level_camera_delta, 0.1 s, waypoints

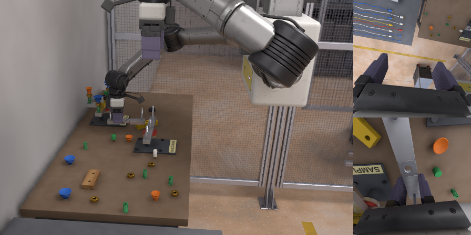R -227 665 1492, 0 100 0, 8 0 -100, 28. L -46 205 864, 0 100 0, 4 0 100, 94. Base. Camera 1592, 1 40 92, 100 -4 0

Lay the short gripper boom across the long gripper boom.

R500463499500501500473 L500501500
